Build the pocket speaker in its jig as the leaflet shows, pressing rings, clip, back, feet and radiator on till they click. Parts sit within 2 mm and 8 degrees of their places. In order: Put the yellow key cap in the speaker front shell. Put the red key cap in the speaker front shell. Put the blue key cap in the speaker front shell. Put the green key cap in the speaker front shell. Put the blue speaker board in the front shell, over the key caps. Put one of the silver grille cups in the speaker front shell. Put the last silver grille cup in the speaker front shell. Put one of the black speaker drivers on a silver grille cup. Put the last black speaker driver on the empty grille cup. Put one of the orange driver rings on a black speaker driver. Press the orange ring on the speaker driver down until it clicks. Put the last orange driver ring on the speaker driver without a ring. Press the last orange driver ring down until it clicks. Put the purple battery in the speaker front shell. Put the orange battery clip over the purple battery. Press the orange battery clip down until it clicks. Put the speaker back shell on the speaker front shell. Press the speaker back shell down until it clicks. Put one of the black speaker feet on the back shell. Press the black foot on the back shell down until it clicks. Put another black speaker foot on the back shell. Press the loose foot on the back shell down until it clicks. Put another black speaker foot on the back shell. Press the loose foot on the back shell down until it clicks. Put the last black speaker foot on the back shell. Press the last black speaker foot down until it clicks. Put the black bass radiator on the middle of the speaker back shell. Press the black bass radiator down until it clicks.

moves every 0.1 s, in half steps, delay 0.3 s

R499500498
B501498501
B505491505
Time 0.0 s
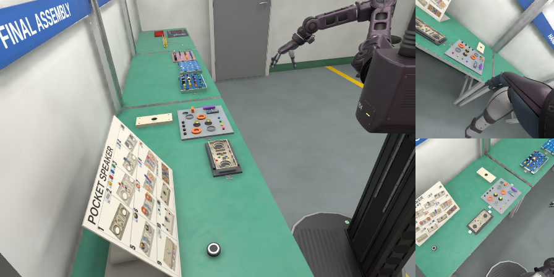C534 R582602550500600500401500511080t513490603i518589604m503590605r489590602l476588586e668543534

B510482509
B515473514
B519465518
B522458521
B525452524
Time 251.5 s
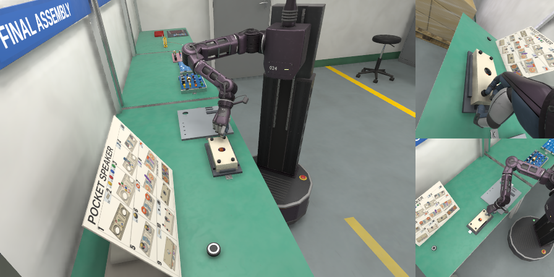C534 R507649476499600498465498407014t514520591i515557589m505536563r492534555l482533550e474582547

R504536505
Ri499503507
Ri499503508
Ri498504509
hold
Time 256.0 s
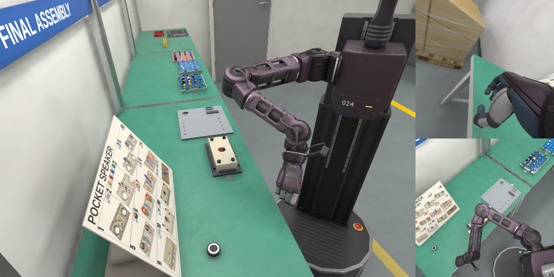C534 R550644379500600500465500406014t514520591i514558592m505536563r492534555l482533550e517580451

Ri500501500
Rt500497505i499506506
Rt500487512i498516512
Rt501475512i499525511
Rt500475507i500522505
Rt498482501i501513500
hold
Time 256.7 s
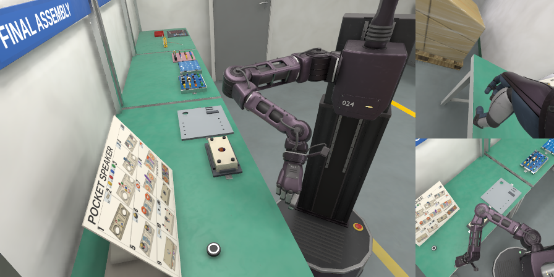C534 R550644379500600500465500406029t514512600i512571602m505536563r492534555l482533550e517580451

hold
hold
R487500493500502500500t500514501i500492501
R467500483t500516501i500489501
R442502471500506500500t500514501i500487501
R424504463500508500500i500491500
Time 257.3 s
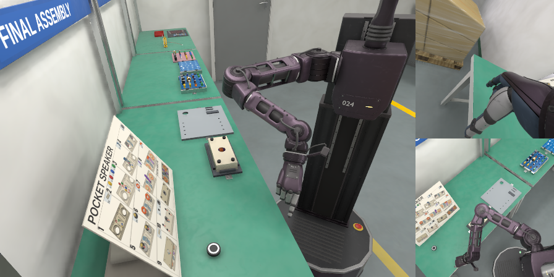C534 R550644379500600500465500407060t513490603i513588604m505536563r492534555l482533550e517580451

R410504455500508500500t500505500i500493500m500500499r500500499l501500499
R406504454498508501500m500501500r500500501l501500500e505496486
R405504452498508501500t500502500i500497500r500500501
R405504452498508501500t500503500i500495500m500500498r500500498l500500499
R405506455500508500500t500501500i500497500m500499500r500500499l500500501
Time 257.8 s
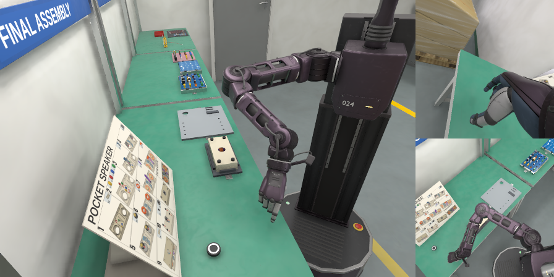C534 R532645370500600501460501409033t513508605i513571605m505536562r492534555l482533549e517579450

R406506454500510500500t500504500i500495500m500500499r500500499l500500499
R406506454500510503500t500499500i500502500m500500501r500500501l500500501
R413510456500508503500t500499500
R430516465498506501500
R450518475498506501500
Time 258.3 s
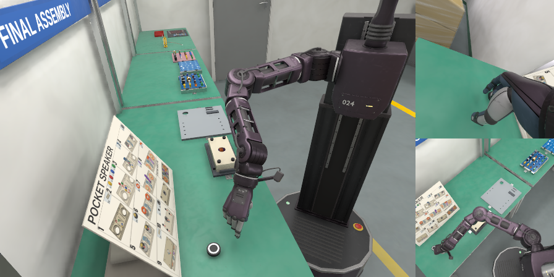C534 R507646358501600500453501412027t513511605i513566605m505537561r492534554l482533549e521582441

R475512487
hold
hold
hold
hold
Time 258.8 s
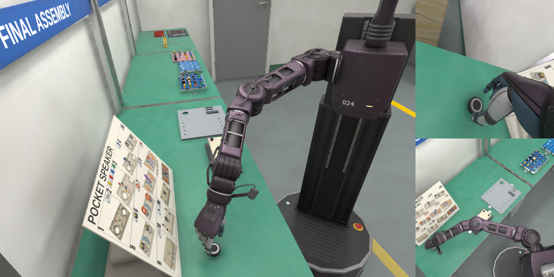C534 R494650351501600500449500414030t513510605i513569605m505537562r492534555l482533550e526588433

R501508502
R500518503
R500522503
R500518503
R502514503
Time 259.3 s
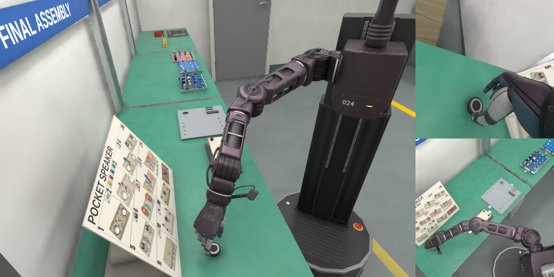C534 R493651351500600500449500414030t513510605i513569605m505537562r492534555l482533550e527589432

R503510500
R504506499
R503504500
hold
hold
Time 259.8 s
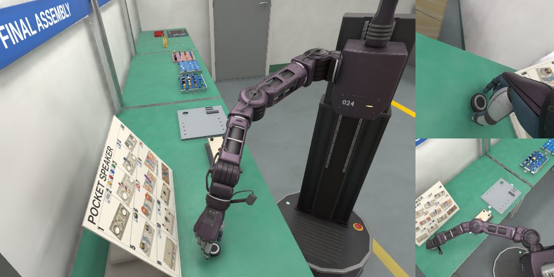C534 R493655352500600500449500414030t513510605i513569605m505537562r492534555l482533550e528591432

hold
Rt500505500i500495500
hold
Rt500505500i500495500
Rt500504500i500495500
Rt500504500i500495500
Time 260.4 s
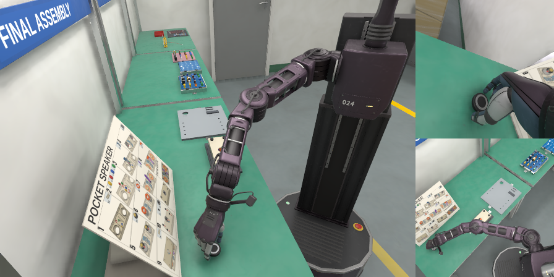C534 R493656352500600500449500414025t513513605i513565605m505537562r492534555l482533550e528592432

Rt500501500i500499500
Rt500506499i500495499m500500498r500500499l500500499
Rm500500497r500500497l500500498
R504488502t500507499i500493499
R504470502i501493499m500500497l501500498
R503444513r500500498l501500498e475456527
R504422532m500500497
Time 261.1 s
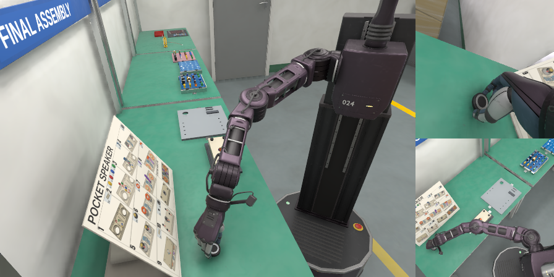C534 R493656352500600500449500414021t513516605i512563605m505537560r492534553l482533549e528591432

R507420558
R511432583r500501499l500501499
R514456603
R515478612
R515492615e475486615
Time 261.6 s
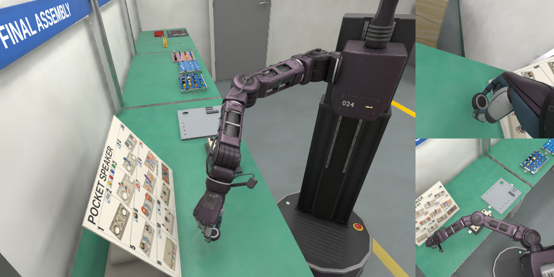C534 R494641359500600500449500414021t512516605i513562605m505537556r492534551l483533546e518578446

R513498616
R513498616
R513498616
R513498616
R513500616
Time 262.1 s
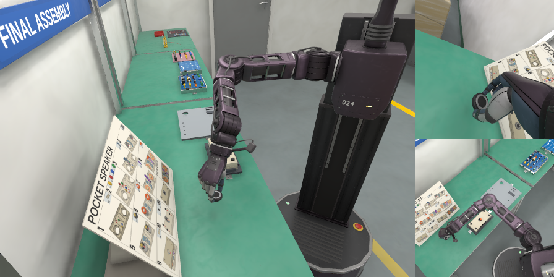C534 R497637387500600500448499414021t512516605i513562605m505537556r492534550l482534546e512575476

R513500616
R513500616
R512500614e551520612
R512500614e560524610
R513506611e566522603
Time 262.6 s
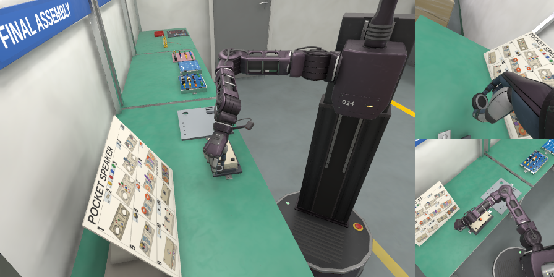C534 R500636417500600499448499414021t512516605i513562605m505537556r492534550l482534546e518579506

R513514609e572516594
R511524593e566512576
R507532565
R504530535
R501518512
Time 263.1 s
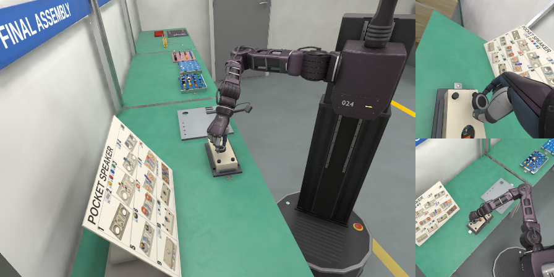C534 R503638445500600499449499414021t512516605i513562605m505537556r492534550l482534546e535583530

hold
hold
hold
hold
hold
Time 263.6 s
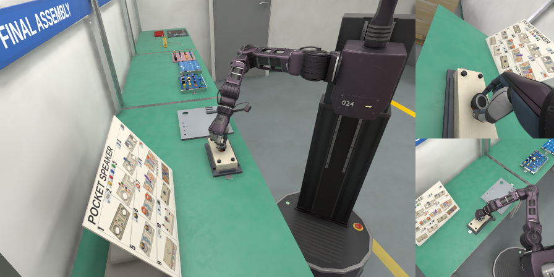C534 R503643452500600500449500414021t512516605i513562605m505537556r492534550l482534546e538584533

R500500497
hold
R500500497
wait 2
R502504499
R502510499
R503512500
R503510498
hold
R502502499
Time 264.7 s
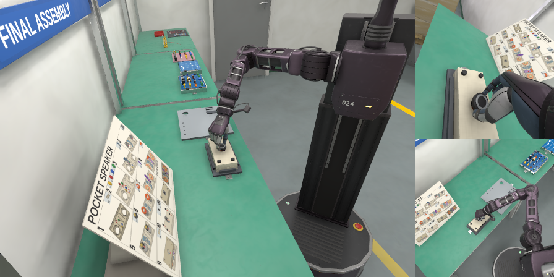C534 R503645452500600500449500414021t512516605i513562605m505537556r492534550l482534546e537584533

hold
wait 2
Rt501503500i500497500
Rt500499500i500499500
Rt500498500i500502500
Rt500496500i500504500
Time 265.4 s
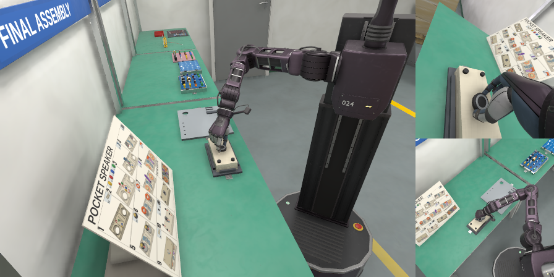C534 R503646452500600500449500414021t512516605i513562605m505537556r492534550l482534546e537584533

hold
Ri500502500m500500502r500500501l500500501
Rm500500504r500499502l500499502
Rm500500505r500499503l500499503
R500494497
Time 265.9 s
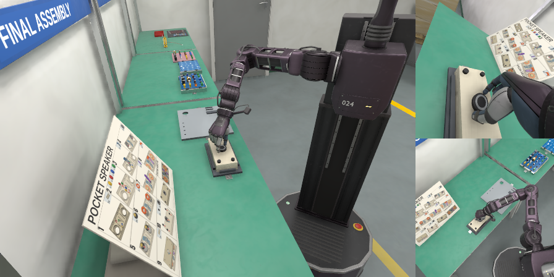C534 R503646452500600500449500414027t513512605i513566605m505537556r492534551l482534546e537584533

R500482497t500501500m500500502r500500502
R503480498l500500501
R503486498m500500501r500500502l500500501
hold
hold
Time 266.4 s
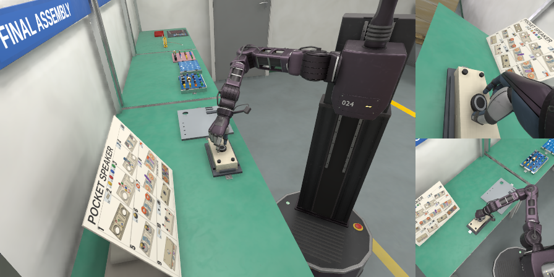C534 R503643452500600500449500414027t513512605i513566605m505536561r492534554l482533549e537583533

hold
Rt500512500i500488500
hold
hold
Rt500506498i500494498m500500499r500500499
Rt500503500i500497500m499500500r499500500
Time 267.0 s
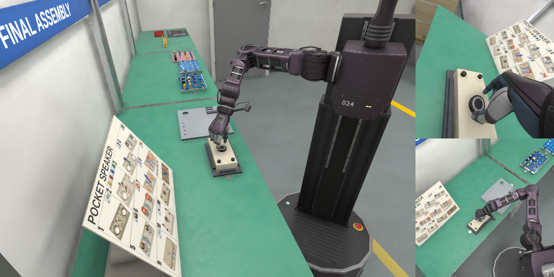C534 R503643452500600500449500414018t513518605i513560606m505536562r492533556l482533550e538583533

Rt500502499i500496499
Rt501503499i501495499m500500498r500500498l500500498
Rt500502500i500499500m501500500r500501500l501500500
R500502500t500504499i500497499m500500499r500501499l501500499
R500506500t499497501i499503501m500500502r500500501l500500501
R500508500t500498501
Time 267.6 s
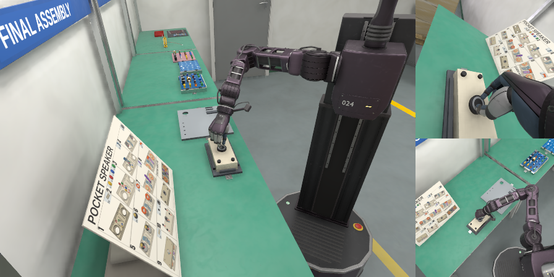C534 R503643452500600500449500414003t513527604i513550604m505536561r492534554l482533549e538583533

R500510497
R500512497
R502514499
R502520499
R500524500
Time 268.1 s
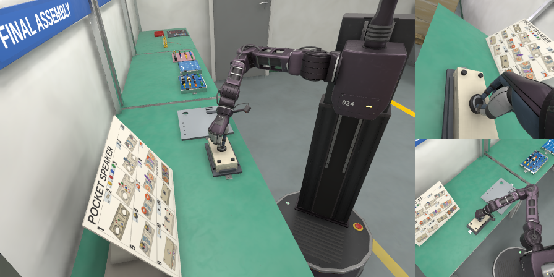C534 R503644452500600500449499414006t513526605i513552605m505536563r492534555l482533550e537583533

R500528500
R500532500i500502501e499510498
R500534500
Rt501501500
hold
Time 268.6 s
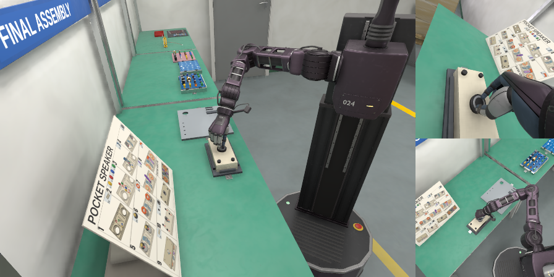C534 R503644452499600499449499414006t512526604i513552605m505536563r492534555l482533550e537583532

Ri499503501
hold
R501532502t501495500i499511501
R501520502t502481500i500526500
R503502500t503464499i500543497
R511474501t503455496i501551492
R521436501t500473496i501522495
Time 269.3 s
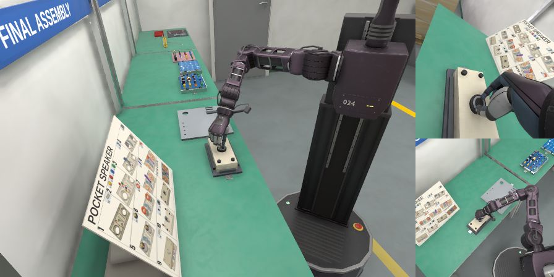C534 R503644452499600499449499414007t512524603i513553604m505536563r492534555l482533550e537584532

R535420503t499494499i500499501e523496520
R540424502t498504502i499492504e522500519
R534440502t499505502e517504512
R526456500e510502507
R514476499t500502501e504500502
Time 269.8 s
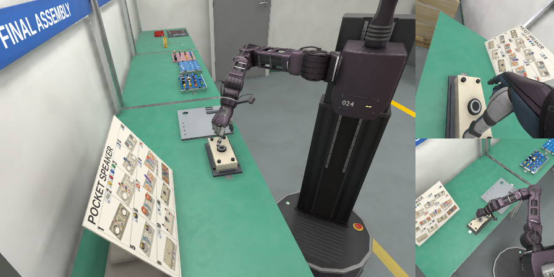C534 R508631453500600500449500414065t513486602i513592603m505536563r492534555l482533550e541583536

Re501496502
R503500498
hold
hold
hold
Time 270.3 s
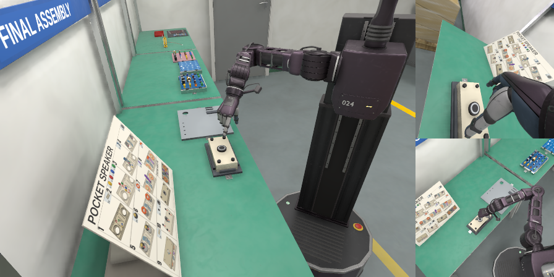C534 R512625453500600500449500414061t513490603i513589604m505536563r492534555l482533550e543583537

hold
hold
hold
hold
hold
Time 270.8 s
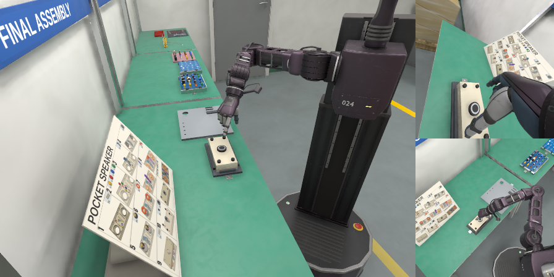C534 R512625453500600500449500414060t513490603i513589604m505536563r492534555l482533550e543583537

hold
hold
hold
hold
hold
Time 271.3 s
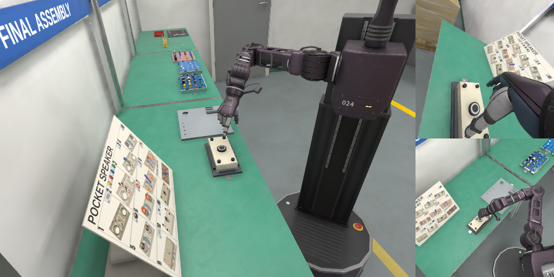C534 R512625453500600500449500414060t513490603i513589604m505536563r492534555l482533550e543583537

done
